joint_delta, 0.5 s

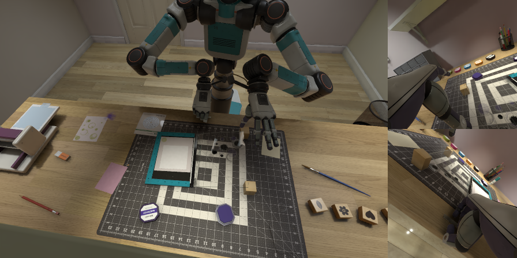R joints 72 28 -84 126 32 -92 79, 446 21 758, -3 -1 -100, 98 21 -3, 6, tips 17 30 104, 18 66 105, 7 36 86, -9 31 78, -19 32 71. L joints 54 45 -40 127 13 -98 76, 588 217 904, 42 -2 -91, -80 -47 -36, 93, tips 16 15 121, 22 -113 115, 4 -149 98, -17 -142 92, -25 -53 106. Torso joints 265. Camera 971 176 1403, -55 -23 -80, -34 94 -3

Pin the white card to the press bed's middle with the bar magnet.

R497500498497495503501499t500501500i500500499m500500500r500500499l500500501 L501499500498500501499500t500499500i500500500m500500501r500500500l500500500
